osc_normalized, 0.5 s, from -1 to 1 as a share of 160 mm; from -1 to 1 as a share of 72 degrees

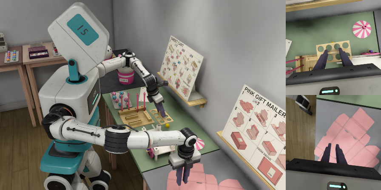R 583 -224 108, 0 0 -100, 89 45 0, 20. L 470 274 129, 30 17 -94, 49 -87 -1, 47. Base. Camera 481 -1050 1054, -8 85 -52, 99 10 1

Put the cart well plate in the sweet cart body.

[0.000, 0.000, 0.000, 0.000, 0.000, 0.000, 0.69, -0.048, -0.711, 0.064, -0.001, -0.001, -0.022, 0.35, 0.000, 0.000, 0.000]
